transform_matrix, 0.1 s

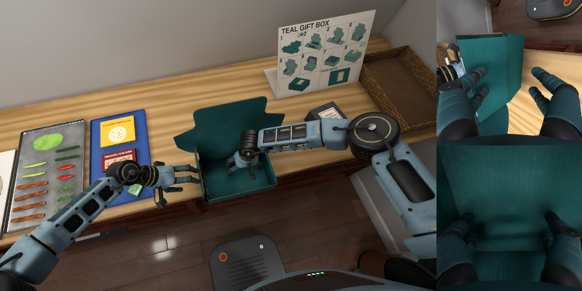R 466 -45 875, 0 0 -100, 2 100 0, 108, tips 19 -62 131, 19 62 131, -19 62 131, -19 -62 131. L 428 175 993, -2 -63 -78, 2 78 -63, 68, tips 19 42 131, 19 -42 131, -19 -43 132, -19 42 131. Base. Camera 215 104 1681, 41 -8 -91, -23 -97 -2
right matrix: -1.000 0.017 0.000 0.466 0.017 1.000 0.001 -0.045 0.000 0.001 -1.000 0.875; gripper: 0.108; thumb: 0.019 -0.062 0.131; index: 0.019 0.062 0.131; middle: -0.019 0.062 0.131; ring: -0.019 -0.062 0.131
left matrix: -1.000 0.023 -0.020 0.428 0.030 0.780 -0.625 0.175 0.002 -0.626 -0.780 0.993; gripper: 0.068; thumb: 0.019 0.042 0.131; index: 0.019 -0.042 0.131; middle: -0.019 -0.043 0.132; ring: -0.019 0.042 0.131
base: 0.000 0.000 0.000

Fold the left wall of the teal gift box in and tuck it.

right matrix: -1.000 0.018 -0.003 0.465 0.018 1.000 0.003 -0.046 0.003 0.002 -1.000 0.867; gripper: 0.093; thumb: 0.019 -0.059 0.132; index: 0.019 0.059 0.133; middle: -0.019 0.060 0.132; ring: -0.019 -0.059 0.132
left matrix: -1.000 0.009 -0.010 0.444 0.013 0.838 -0.546 0.141 0.004 -0.546 -0.838 0.994; middle: -0.019 -0.044 0.131
